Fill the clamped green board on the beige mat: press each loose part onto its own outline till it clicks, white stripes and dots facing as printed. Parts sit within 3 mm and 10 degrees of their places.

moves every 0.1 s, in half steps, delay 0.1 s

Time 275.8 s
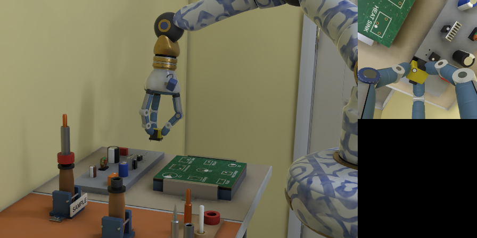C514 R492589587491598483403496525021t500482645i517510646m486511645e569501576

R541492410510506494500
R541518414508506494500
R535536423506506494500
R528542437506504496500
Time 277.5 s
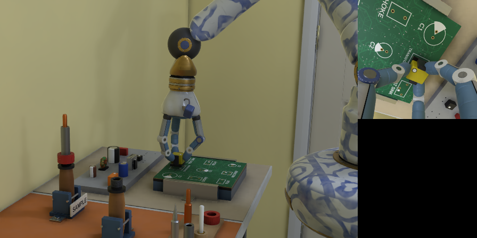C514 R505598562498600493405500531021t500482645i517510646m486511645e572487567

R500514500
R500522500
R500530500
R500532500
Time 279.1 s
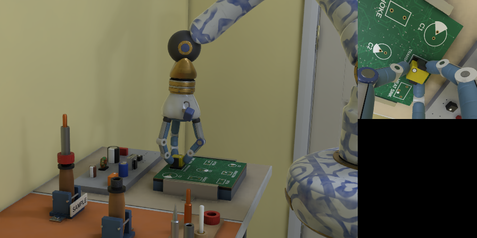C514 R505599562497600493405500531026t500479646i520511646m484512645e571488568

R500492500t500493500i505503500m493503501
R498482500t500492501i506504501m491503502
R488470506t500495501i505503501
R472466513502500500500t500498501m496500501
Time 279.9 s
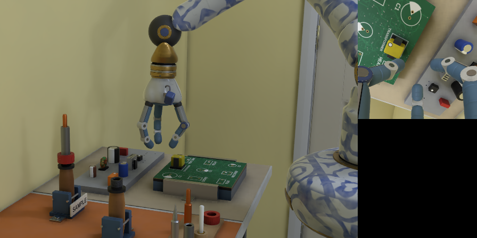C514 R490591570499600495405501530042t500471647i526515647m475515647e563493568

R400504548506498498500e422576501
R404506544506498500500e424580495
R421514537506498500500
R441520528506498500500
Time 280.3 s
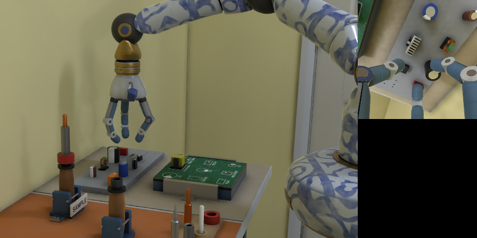C514 R470592579501600498404502528042t500471647i526515647m475515647e547509566

R467520517
R484516509
R496508502
hold
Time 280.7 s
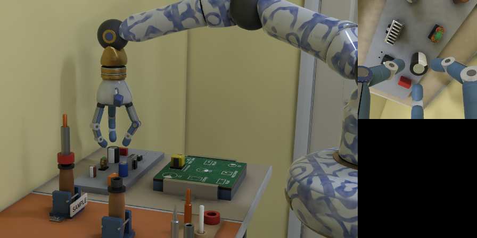C514 R466596581501600499404501528042t500471647i526515647m475515647e542514564

hold
R500514500t500503500i498499500m503498500
R498526500t500505500i496498500m505497500
R498530500t500505500
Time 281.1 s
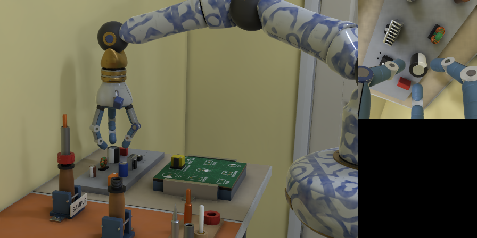C514 R466598581501600500404501528040t500473647i525515647m476514647e542514565

R498522500500500502500t500505500i496497500m505497500
R500512500t500505500i496497500m505497500
Rt500505500i496497500m505497500
Rt500501500i496498500m503498500
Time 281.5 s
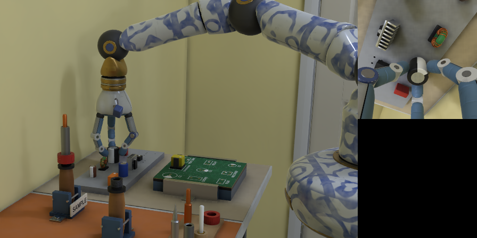C514 R465601581500600500404500528027t500479647i520511647m482511647e542517565

R500498500t500501500i499499500m502498499
R500490500t500516492i480489489m521488487
R502480498t500531481i465480472m537479470
R510468492t500539471i457475457m544475455
R517460481t500536475i459476462m541476461
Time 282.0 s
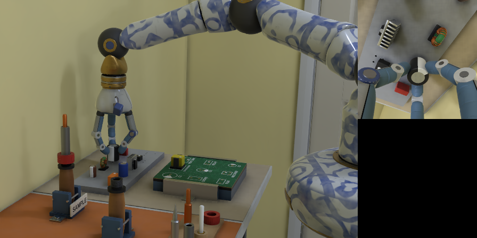C514 R466599581500600500404500528023t500481646i518510646m484509646e543514565

R533458467t500530481i464479471m536479470
R548462452t500528483i466479473m535479472
R564474440t500532479i462477467m538477466
R574486431t500535475i459475461m541476460
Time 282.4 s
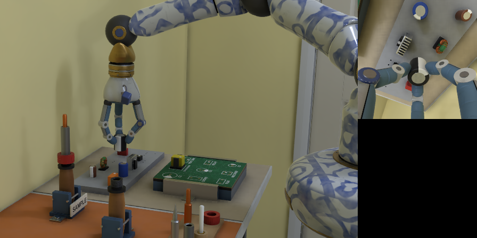C514 R474591573499600500404499528022t500482645i518511646m484510646e553501566

R579496427t500536474i458475459m542475458e552434490
R579500427
R573502429
R566506436
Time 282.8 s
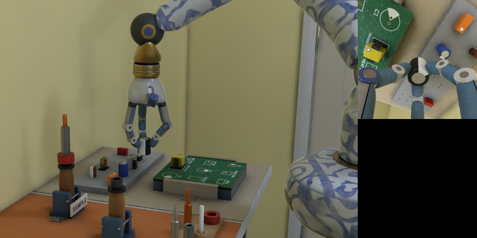C514 R490590558499600501404499528022t500482645i518511646m484510646e563488564

R554514448
R541522460
R523522477
R508516492t500534476i460475462m541476461
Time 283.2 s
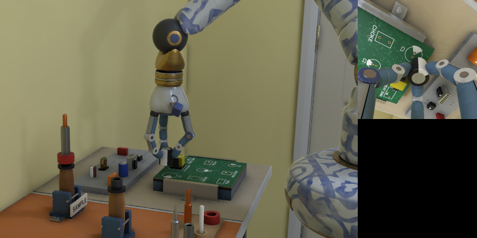C514 R500594548500600500404500528022t500482645i518511646m484510646e566484562

R502508498t500529481i465478470m536479469
Rt500526485i468479475m533481475
hold
Rm533480474
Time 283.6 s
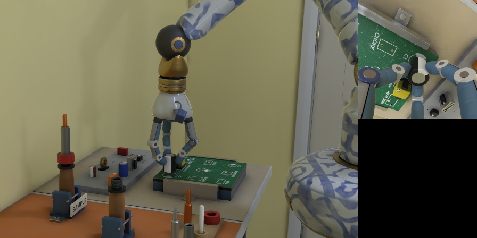C514 R501595548500600500404500528022t500481645i518510646m484510646e565484562

hold
R502502502500498500500
R502506504500496500500
R502508504500496500500
R500508502
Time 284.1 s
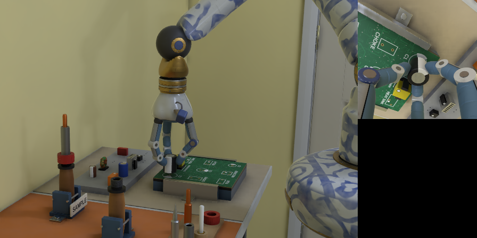C514 R501596548500600500404500526022t500481646i518510646m484509646e565485563

R500510500
R500516500
R500522500
R500530500t500529482i466478472m535480472
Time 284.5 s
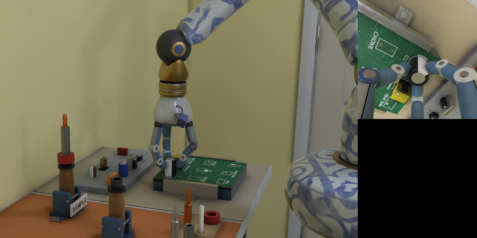C514 R501598548500600500403500526022t500481646i518510646m484509646e565486563

R500532500t500532479i462478468m538478466
Rt500535475i459477463m541476461
R500516500t500536474i458476461m542476459
R500504500
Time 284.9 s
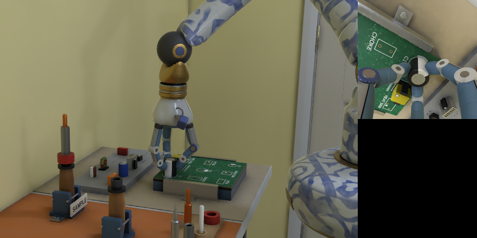C514 R501598548499600500403499526022t500482645i518510645m485509645e564486563

R500502500
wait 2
Rt500520489i475485484m525485483
R500502500t500501500i499500500m501500500
Rt500499500i500500501m499500500
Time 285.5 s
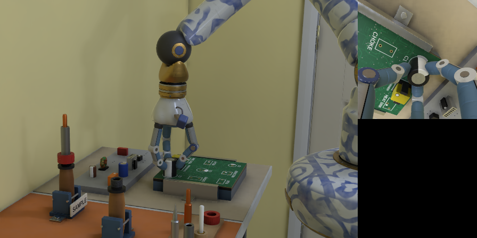C514 R501598548500600500403500526023t500481645i519511645m484510645e565486563

R500500500t500499500i501501500m499501500
Rt500499499
R500498500t500499499i500500499m500500499
R500490500i500500499
R500482500
R500472500
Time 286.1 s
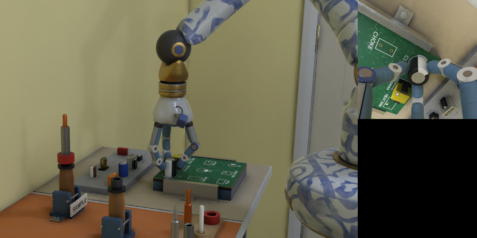C514 R501597549500600500403500526028t500478645i520512645m482511645e565485563

R496468504500502500500
R485472517500512500500t500500501m498501501
R469482533498522500500t500498501i501500501m497502501
R452492550500534500500t500497501i501501501m496502501
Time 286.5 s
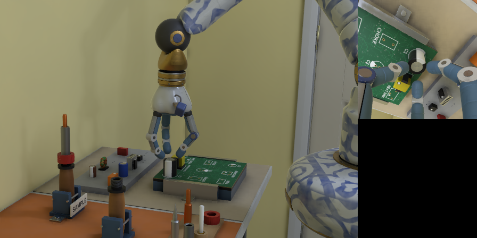C514 R499591551500600500405500531029t500478645i520512645m481511645e566485563

R440498562500542500500t500497501i501501501m497501501
R436506566500546500500i501501501
R436514566502546500500e457554516
R446522556502538500500e461556515
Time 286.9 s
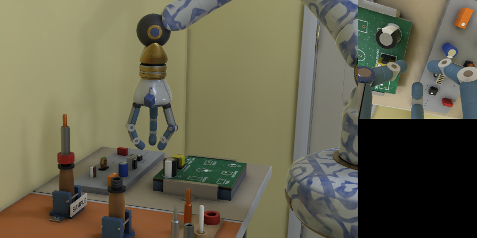C514 R487591563500600499419501558034t500475646i522513646m478512646e558494565

R458528544502530500500e469554515
R475524525502518500500e480540513
R490518512502508502500e494524510
R498510502e500510506
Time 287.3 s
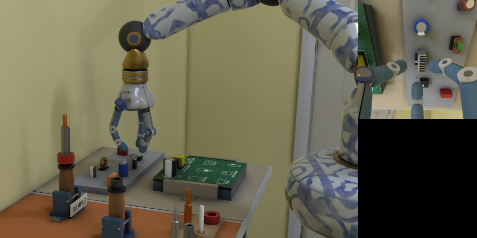C514 R479596571501600499430502572035t500475646i522513647m478512646e553502567

hold
R500500500500500500500
hold
hold
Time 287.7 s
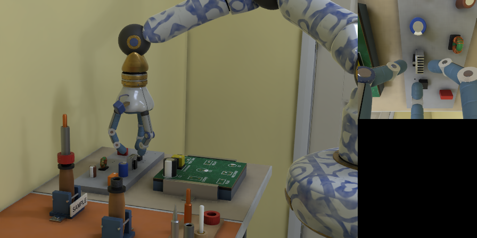C514 R479597571501600500431501572035t500475646i522513647m478512646e554503568

R498514500t500502500i498498500m502499500
R498528500t500504500i496497500m504498500
R498532500t500504500
R500524498t500504500i496498500m504498500
